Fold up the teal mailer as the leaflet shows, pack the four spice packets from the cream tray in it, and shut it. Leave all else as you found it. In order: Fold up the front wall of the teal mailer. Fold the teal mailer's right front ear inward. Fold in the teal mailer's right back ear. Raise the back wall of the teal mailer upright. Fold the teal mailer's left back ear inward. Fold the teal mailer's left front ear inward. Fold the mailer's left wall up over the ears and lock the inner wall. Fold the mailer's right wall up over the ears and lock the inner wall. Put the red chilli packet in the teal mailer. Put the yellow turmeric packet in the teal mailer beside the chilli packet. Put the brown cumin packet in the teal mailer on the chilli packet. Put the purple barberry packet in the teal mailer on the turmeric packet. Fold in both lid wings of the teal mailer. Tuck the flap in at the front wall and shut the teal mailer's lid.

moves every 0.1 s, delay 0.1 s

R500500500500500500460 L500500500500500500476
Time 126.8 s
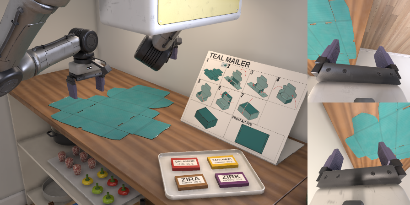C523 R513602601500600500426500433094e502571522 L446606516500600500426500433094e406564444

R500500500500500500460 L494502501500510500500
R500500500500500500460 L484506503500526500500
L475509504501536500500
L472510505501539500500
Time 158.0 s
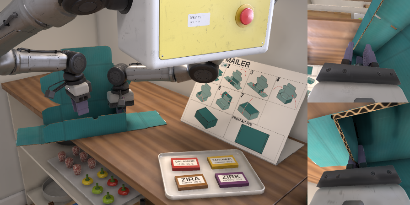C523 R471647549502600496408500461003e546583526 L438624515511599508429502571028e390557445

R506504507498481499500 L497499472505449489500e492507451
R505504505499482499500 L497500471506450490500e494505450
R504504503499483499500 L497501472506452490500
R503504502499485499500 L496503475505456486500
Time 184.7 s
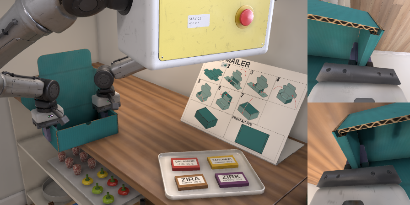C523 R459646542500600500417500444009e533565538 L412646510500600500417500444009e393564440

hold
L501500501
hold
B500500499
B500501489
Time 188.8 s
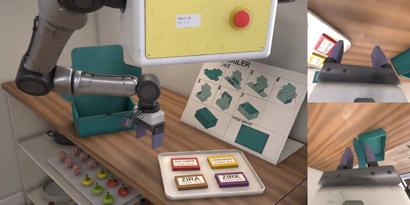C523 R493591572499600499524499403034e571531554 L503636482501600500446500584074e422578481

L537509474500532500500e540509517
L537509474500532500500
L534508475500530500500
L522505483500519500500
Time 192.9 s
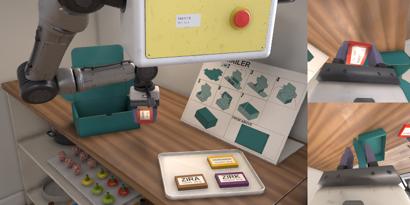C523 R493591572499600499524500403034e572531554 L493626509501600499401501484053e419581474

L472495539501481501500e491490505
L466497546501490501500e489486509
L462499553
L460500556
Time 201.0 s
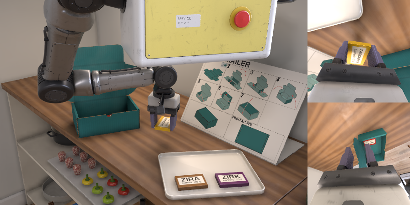C523 R493591572499600499524500403034e572531554 L507628501501600500402501519053e426583478

L462492524500468500500e476494486
L460492525500472501500
L458494526500477501500
L453496529500484500500
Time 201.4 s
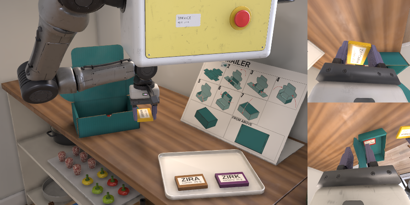C523 R493591572499600499524500403034e572531554 L490625511500600500403500477053e416580473

L448499532
L444500535
L444500536
L445501535
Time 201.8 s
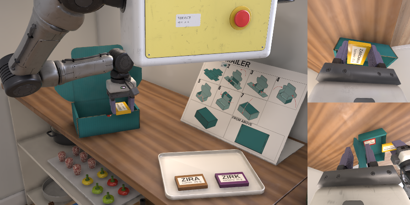C523 R493591572499600499524500403034e572531554 L469625524501600499406501467053e406572471

L447503533e483482502
L457513527e490489502
L473527517501500501500e501500501
L489541507
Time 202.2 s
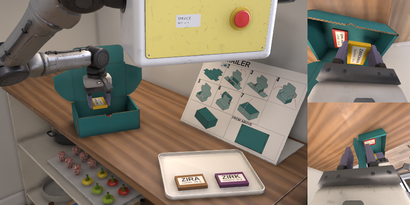C523 R493591572499600499524500403034e572531554 L448628537501600499406501467053e402568471

L498548501
L501543499
L502531499
L501518500
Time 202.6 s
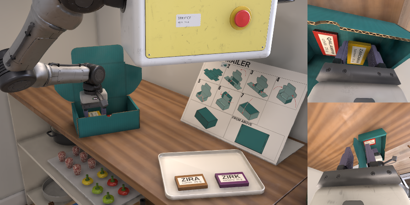C523 R493591572499600499524500403034e572531554 L447646537500600500406500467053e407573471

hold
L501502499
hold
hold
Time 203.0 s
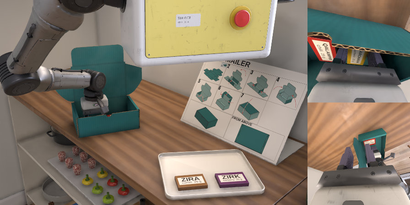C523 R493591572499600499524500403034e572531554 L447648538500600500406500467053e408574471

L501502499499500499521
hold
hold
hold
hold
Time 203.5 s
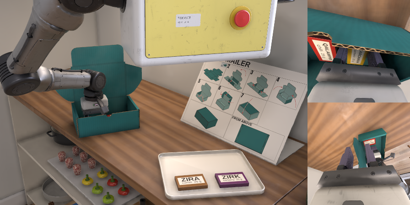C523 R493591572499600499524500403034e572531554 L447649538500600500406500467061e408574471

L500499499500500500500
hold
hold
L500486500
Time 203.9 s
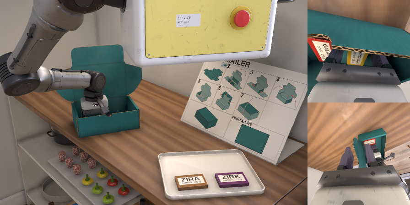C523 R493591572499600499524500403034e572531554 L447648537500600500406500467074e408574471

L500459500
L503443497e479480500
L509447489
L522464475
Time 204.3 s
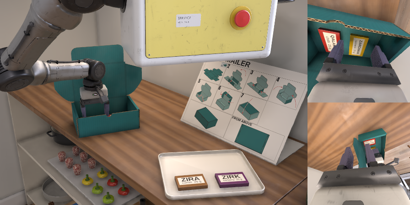C523 R493591572499600499524500403034e572531554 L448632536500600500406500467074e401568470

L534482460
L541496450499503500500
L543503448499509500500
L542506451500518500500e507511493
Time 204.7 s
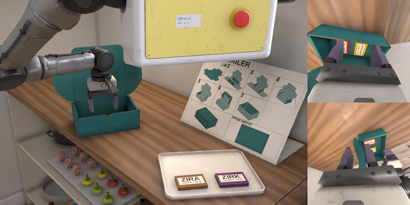C523 R493591572499600499524499403034e572531554 L462625520500600500405500470074e402571465

L539508454500526499500
L537510455500531499500
L537510455500533500500
L538510455500533500500
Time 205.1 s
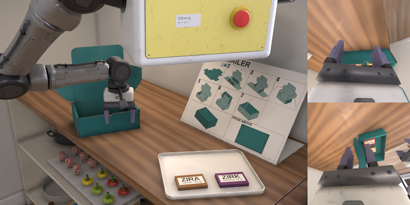C523 R493591572499600499524500403034e572531554 L478629501501600500400501507074e406576464

L538510455499533500500
L537510455499532500500e522514508
L538510456500532500500
L538509456500533500500
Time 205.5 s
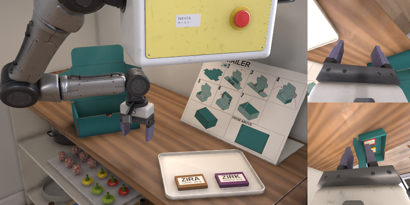C523 R493591572499600499524499403034e572531554 L494633482500600500415500552074e415582467

L537509455500533500500
L537510455500532500500
L537510455500532500500e540515509
L538510455500533500500e543514510
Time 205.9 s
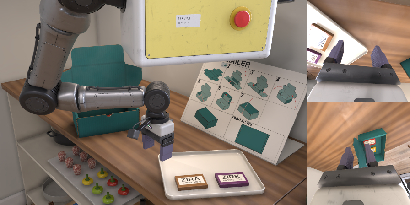C523 R493591572499600499524499403034e572531554 L509637464500600500447500585074e430589470

L537510456500533500500e547513508
L529507465499525500500
L515503482499513499500
hold
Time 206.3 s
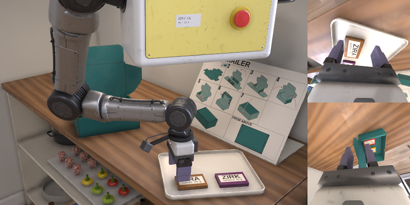C523 R493591572500600499524499403034e572531554 L523640448500600500485500599074e445593472

hold
hold
L502512499500500500491
L503522499
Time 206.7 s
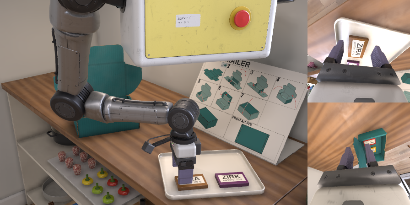C523 R493591572499600499524500403034e572531554 L523641448501600500486500599074e445593472

L502521499
L501511500
L500504500
hold
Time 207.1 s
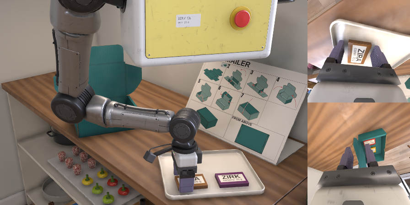C523 R493591572499600499524500403034e572531554 L524648448501600500487500599065e445594470

hold
hold
L500500500
hold
hold
L500500500500500500480
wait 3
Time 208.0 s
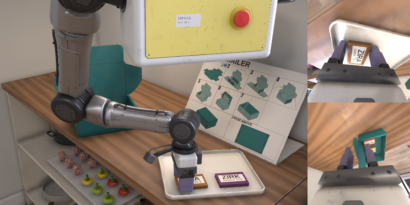C523 R493591572499600499524500403034e572531554 L524648448501600500487500599057e445594470

hold
hold
L499490503500498500500
L496471508500495500500
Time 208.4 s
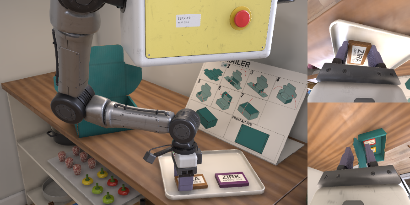C523 R493591572499600499524500403034e572531554 L524648448501600500486500599053e445594470

L490465517500488500500
L483475528500478500500e478492503
L479486536500471501500
L478491539500469500500
